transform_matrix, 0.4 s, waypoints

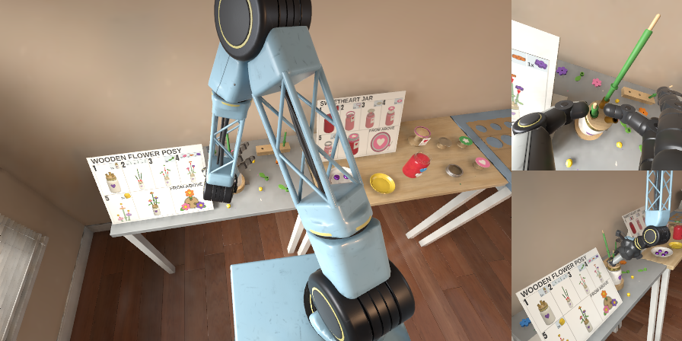R 621 240 195, 80 -4 -59, 14 -96 25, 22, tips 0 -25 158, 30 107 170, 0 21 160, -30 109 170. Base. Camera 12 194 980, 57 -8 -82, -13 -99 0
matrix: 0.577 0.138 0.805 0.621 0.282 -0.959 -0.037 0.240 0.767 0.249 -0.592 0.195; gripper: 0.022; thumb: 0.000 -0.025 0.158; index: 0.030 0.107 0.170; middle: 0.000 0.021 0.160; ring: -0.030 0.109 0.170
base: 0.000 0.000 0.000

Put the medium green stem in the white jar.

matrix: 0.577 0.138 0.805 0.620 0.282 -0.959 -0.037 0.239 0.767 0.249 -0.592 0.196; gripper: 0.025; thumb: 0.000 -0.025 0.157; index: 0.030 0.124 0.158; middle: 0.000 0.022 0.160; ring: -0.030 0.125 0.157
